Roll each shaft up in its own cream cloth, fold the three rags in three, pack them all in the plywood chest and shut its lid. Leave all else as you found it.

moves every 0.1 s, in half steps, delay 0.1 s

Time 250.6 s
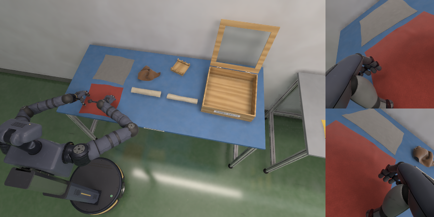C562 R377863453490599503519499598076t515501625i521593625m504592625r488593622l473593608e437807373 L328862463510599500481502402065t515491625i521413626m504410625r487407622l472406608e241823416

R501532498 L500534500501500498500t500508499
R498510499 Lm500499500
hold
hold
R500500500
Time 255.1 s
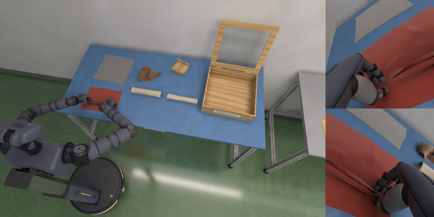C562 R376870453490599504519498598014t515530624i521558626m504559624r487555622l471558611e436810373 L329870463511599500480503402014t516470624i521442626m504440625r487445623l471442611e241826415

R501512498t500471501i500534500m500529502r500535500l499531499 L499510502t499529500i500466499m500468500r500465500l501466497
Rt500475499i500523498m500524500r501530497l502524496 L499510502t500525499m500473499r502471498
Rt500483497m500523498r502519496 Lt500518498m500482498r502485498l502488496
Rt500488498m500519498r501506499l502508497 Lt500513498i500497500m500489498r500493498l501496499
Rt500493498m500514498r500500501 Lr499498500l501499500
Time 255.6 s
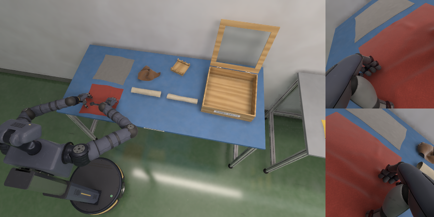C562 R376870453490599504519498598082t515497623i521593625m504595624r488596621l472591609e436810373 L329870463511599500481502402081t515502624i521408625m504404624r488407622l472407608e241825415

Rm500508499r499497501l500503499 L500508500t500505499m500496500l501499500
Rt499500501i500497501m500503501r499496500l500499500 Lt500494501i500503500m500503501r500506500l501504501
R501508498t499509502i500495501m500496502r500494500l500497501 Lt500487502i500505500m500506501
Rt500514502i500493501m500494502 Lt500484502i500506500m500507501
Rt500514501m500493501 Lt500486501m500506501
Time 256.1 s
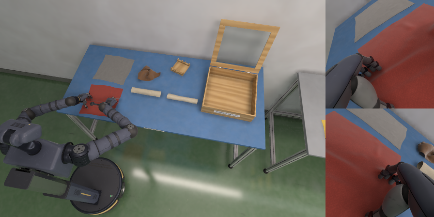C562 R376870453490599504519498598078t515500624i521588626m504598625r488589622l473591609e436810373 L329870463511599500480502402076t515500624i521412626m504405625r488412621l474414610e241825415

Li500503500m500504501r500502500l499498499
Ri500498499m500496500r500498500l500498501 L499508504t500493500m500503500r500503500l499499499
Rt499504500m500497500r500497500l500497500 Lt500496500i500502500m500503500r500504500l499500499
R502510501r500496500l500496500 Lm500504500r500504500l499500499
Rt499503500m500497501r500496500l500497500 Lt500498500l499500499
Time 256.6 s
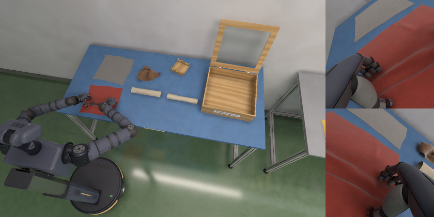C562 R376870453490599504519498598067t516506625i521584625m504593625r488586622l473587609e436810373 L329870463511599500480502402065t516493625i521415626m504410625r488416621l474418611e241825415

Rt499502500l500498500 Lr500502500l499499498
Lt499499500r500502500
R503510500t500501500r500499500
hold
hold
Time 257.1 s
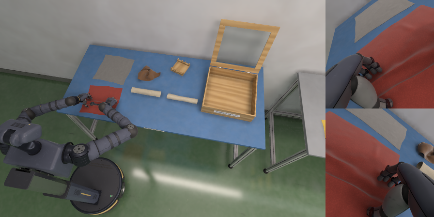C562 R376870453490599504519498598066t516507625i521584625m505592625r488583622l473585609e436810373 L329870463511599500480502402065t516494624i521416626m504411625r488419621l473417609e241825415

R503504500498500499500t499500500 L499502502500500503500
R503498500 L497496500
R503494500498500496500r500499500l500499500 L500490500500500503500l500501500
R501490498m499499500 L500486500500498503500m500501500
R498490499t500494500i500508501m499502500r500510500l500508499 Lt500506500i500492500m500496500r500488500l500489498
hold
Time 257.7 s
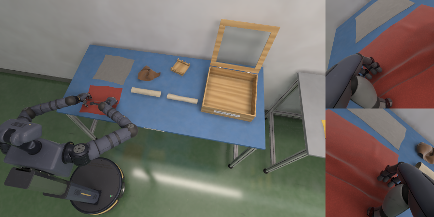C562 R377868453492600503519499598066t515507625i521584625m504590626r488582622l473584609e436809374 L329868463508600500481501402064t515493624i521416626m504412625r488419621l473417609e242824416

Ri500506500 Lm500496500
Rl500503499
Rt500503500i500499500m500496500r500496500l500497501 Lt500496500i500503500m500504500r500505500l500510502
R502500501498500499500t500511500i500490500m500488500r500489500l500489501 L500500500502502501500t500488500i500511500m500512500r500512500l500516502
R503502502i500489500r500489500 L499500502500502503500i500511500m500512500r500512500l500510502
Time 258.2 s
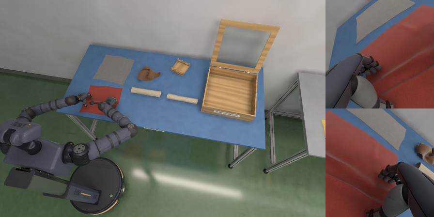C562 R377868453492600503519499598073t515503625i521591626m504590626r488590622l473591609e436809374 L329868463508600500481501402071t515496625i521410626m504410625r488410621l472412608e242824416

R503502502500500497500t500510500i500490500m500488500r500488500l500489500 L498500503500500503500t500489500i500511500m500512500r500512500l500506500
R503502502498500496500t500509500i500491500m500494500r500495500l500496500 L498502503502500504500t500492500i500505500m500505500r500505500l500503500
R503502502t500503500i500495500m500495500r500495500l500497500 Lt500498500i500505500m500504500r500504500
R503502500498500499500t500503500i500496500 L499500502500500503500t500497500i500504500m500502500
R501500498498500499500t500500499i500498499 L499500502r500506500l500505500
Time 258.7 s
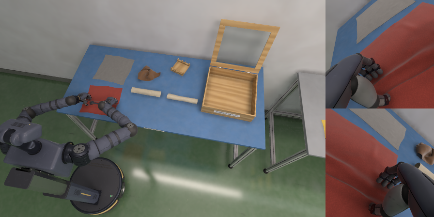C562 R378868454494600501519500598045t515516625i521576626m504576626r488577622l473578609e436809375 L328868464506600501480502402045t515483625i521423626m504424625r488423622l472422609e243824416

Rt500506499i500495499m500498499 Lr500501500l500501500
R500500500t500502500i500499500m500499500 Ll500499500
Rt500505500i500498500m500498500
Rt500499500i500502500m500501500
hold
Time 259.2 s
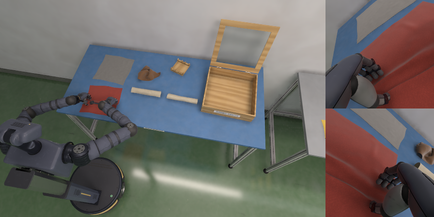C562 R378868454495600501519500598038t515520624i521573625m504574625r488576622l473578609e435809375 L328868464505600501480502402041t515481625i521425626m504425625r488425622l472423609e243824416

R500504500 L500502500
R500506500 L500504500
R499506502 L500506500
R499506502 L500506500
R498508499 L500506500
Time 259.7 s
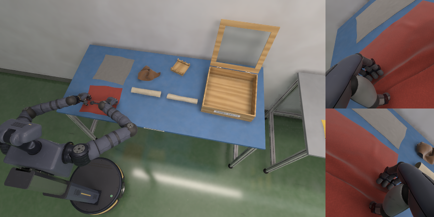C562 R378870454495600501519500598041t515518624i521575625m504575625r488576622l473578609e435809375 L328870464505600500480501402041t515481625i521425626m504425625r488425622l472423609e243824416

R498508499 L500506500
L500506500
L500508500
Rm501500501 L500508500499500502500
hold
Lt501501500
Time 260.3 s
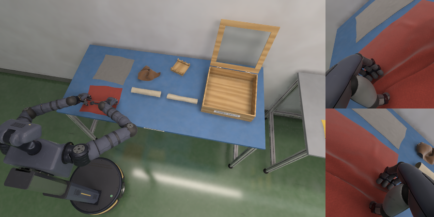C562 R378870454495600502519499598041t515519624i521575625m504575625r488576622l473578609e435810375 L328870464504600500480501402040t514481624i521425626m504425625r488425622l472423609e243824416

L499506502
Rt500501501
hold
Rt500504500i500497500m500497501r500495500l500496500 Lt501496500i500505500m500504500r500504500l500504500
Rt500512500i500489501m500489501r500488500l500488500 Lt500488500i500513500m500512500r500512500l500512500
Rt500513499i500489500m500488500r500488500 L500508500i500513500m500512500r500512500
Rt500512500i500488500m500489500l500489500 Lt500489500i500507500m500511500r500511500l500511500
Rt501504499i500497499m500499500r500494500 L499508502t500496500i500505500m500505500r500505500
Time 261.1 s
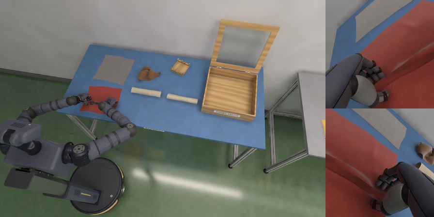C562 R378870454495600502519499598020t515529624i521565626m504564625r488564622l473567609e435810375 L328870464504600500480501402020t514472624i521437626m504436625r488436622l472434609e243825416

Rt501507498i500496499m500499500r500495500l500495500 Lt500497500m500503500r500503500
Rt501510497i500495498m500498499r500494500l500495500 Lt500496500
R502508501 Lt501495499i500504499m500502500r500506500l501506500
Rt500505499 Lt501491497i500506498m500503499r500507500l501507500
Lt501490497i500507498m500504499
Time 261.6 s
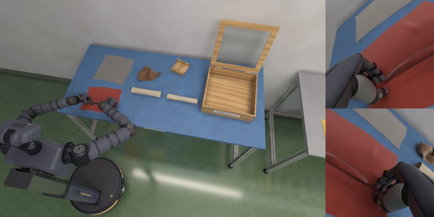C562 R378870454495600501519500598004t516540622i521558624m505559624r488557622l472559609e435810375 L328870464504600500480501402011t515467624i521442626m504441625r488443622l472441610e243825416

R501508498 Lt500493499i500504499
Rm500500501 Lt500496499
Rt500502499i499498500r500499500 Lr500501500l500501500
Rm500499501l500499500 Lt500499499r500502500l500502500
L500508500t500500501i500501500
Rt500502500 Lt500501501m500500501
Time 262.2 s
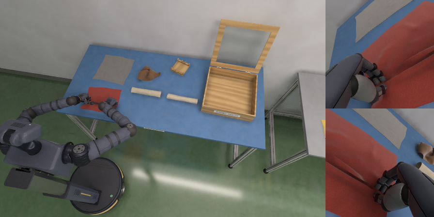C562 R378870454495600502519499598002t516540622i520557624m505557624r488556622l472557609e435810375 L328870464505600501480502402003t516462623i521445625m504444624r488448622l473447609e243825416

Ri500499500 Lt500501501
Rr500499500 Lr500501500
Rt500503500i500498500m500500501l500499500 Ll500501500
Rt501505498i500497499m500499500 Lt500499500i500502500m500501500
Rt502513494i500492497m500496499r500499500 Lt501491497i499506498m500503499
R501508498t503521490i500488495m500494498r500498500l500499500 Lt502481493i499511496m500506498
Lt503475489i499514494m500507497r500501500
Li499514494
